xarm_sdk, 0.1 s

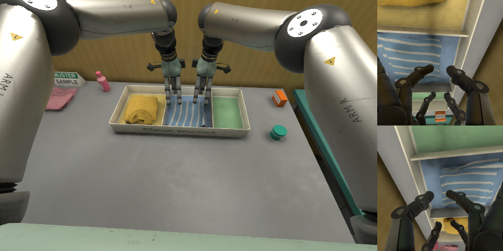R 701 -20 102, 2 15 -99, -100 2 -2, 21, tips 0 -21 145, 23 103 129, 0 19 147, -23 100 131. L 694 84 107, 7 -14 -99, 100 -1 7, 22, tips 0 21 145, 23 -103 129, 0 -19 147, -23 -103 129. Base. Head 3 52. Camera 132 4 558, 61 3 -79, 5 -100 0
right.set_servo_cartesian([700.9, -20.4, 101.6, -179.0, 8.5, -91.0])
right.set_gripper_position(144)
right.move_thumb(0.0, -20.5, 144.8)
right.move_index(23.0, 102.7, 129.1)
right.move_middle(0.0, 18.6, 146.7)
right.move_ring(-23.0, 100.3, 131.2)
left.set_servo_cartesian([694.0, 84.1, 107.2, 175.9, 7.7, 88.8])
left.set_gripper_position(151)
left.move_thumb(0.0, 20.9, 145.1)
left.move_index(23.0, -102.8, 129.1)
left.move_middle(0.0, -19.3, 147.0)
left.move_ring(-23.0, -102.6, 129.2)
base.move(0.0, 0.0, 0.0)
head.move(2.9, 52.0)

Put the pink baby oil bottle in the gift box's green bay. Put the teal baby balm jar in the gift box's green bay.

right.set_servo_cartesian([692.6, -20.6, 115.5, -181.7, 8.3, -91.4])
right.set_gripper_position(145)
right.move_thumb(0.0, -21.4, 144.8)
right.move_index(23.0, 103.0, 129.3)
right.move_middle(0.0, 18.5, 146.7)
right.move_ring(-23.0, 102.9, 128.7)
left.set_servo_cartesian([685.3, 83.8, 120.0, 178.8, 8.0, 89.3])
left.set_gripper_position(155)
left.move_thumb(0.0, 21.3, 145.0)
left.move_index(23.0, -102.4, 128.6)
left.move_middle(0.0, -19.8, 146.8)
left.move_ring(-23.0, -102.9, 129.4)
